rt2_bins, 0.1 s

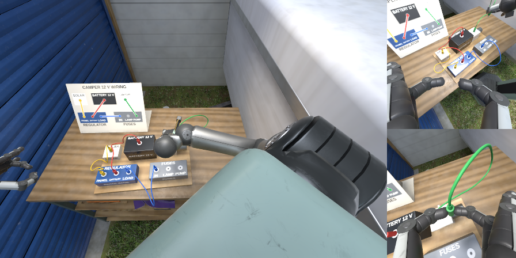R 492 -290 197, 49 -55 -68, -80 -58 -11, 9, tips 0 -15 128, 23 99 133, 0 11 131, -23 104 128. L 625 210 300, 15 -71 -69, -98 -19 -2, 24, tips 0 22 129, 23 -99 133, 0 -20 131, -23 -103 129. Base. Head -41 52. Camera 111 -49 802, 46 -41 -79, -66 -75 0

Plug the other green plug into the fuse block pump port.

0 122 135 121 119 129 141 255 128 128 128 128 128 128 128 128 128 128 128 128 128 128 128 128 128 128 207 128 128 128 128 128 128 128 128 128 128 128 128 128 128 128 128 128
